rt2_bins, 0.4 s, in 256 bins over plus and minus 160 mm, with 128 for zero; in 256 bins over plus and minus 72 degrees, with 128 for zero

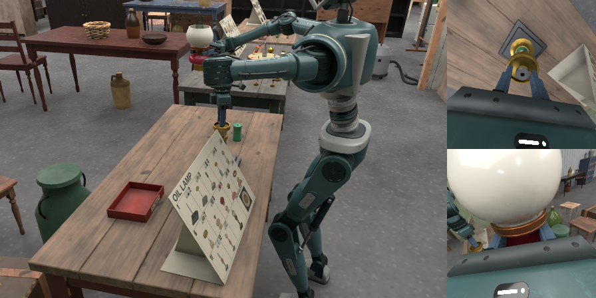R 657 -81 401, 27 96 -1, 96 -27 1, 53. L 399 179 216, 1 0 -100, -63 77 0, 36. Base. Camera -212 1355 805, 40 -78 -48, -89 -46 1

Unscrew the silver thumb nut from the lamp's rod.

0 128 128 128 128 128 128 139 128 128 128 128 129 37 170 128 128 128
